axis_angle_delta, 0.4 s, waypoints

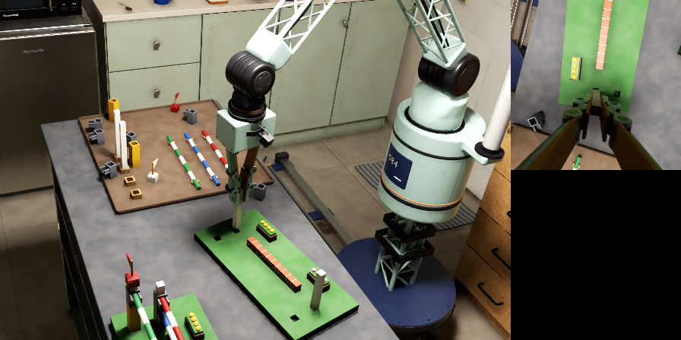R 816 200 147, 0 0 -100, 98 21 0, 15. Base. Camera 1380 1344 1122, -38 -72 -58, -91 41 9

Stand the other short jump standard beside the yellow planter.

position: -0.1 0.1 -0.5; gripper: 0.8
base: 0.0 0.0 0.0
